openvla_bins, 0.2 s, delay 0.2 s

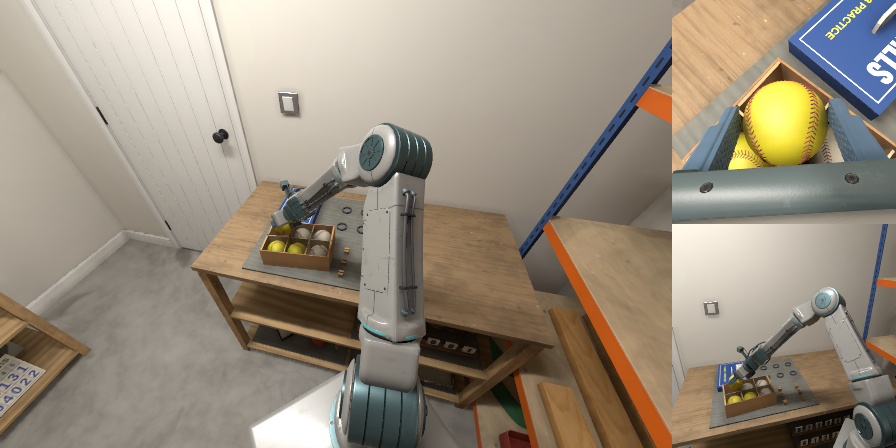R -187 -15 910, -42 17 89, 80 -40 45, 71. Base. Head -28 42. Camera 756, 0 -74 -67

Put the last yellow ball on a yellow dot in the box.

119 131 145 128 127 127 150 128 128 128 128 128
